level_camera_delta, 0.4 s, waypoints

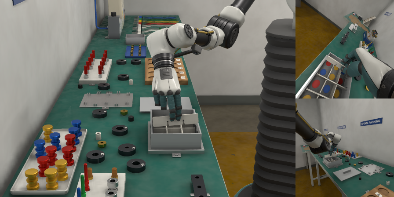R 74 458 1091, 9 99 -8, 3 -8 -100, 0, tips 15 39 124, 24 53 125, 7 53 125, -10 43 56, -22 42 51. Base. Camera 551, 0 35 94, 100 0 0

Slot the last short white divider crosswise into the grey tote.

R498511500500500500500t501510497i499496499m499495498r500500500l500500500 B500500500
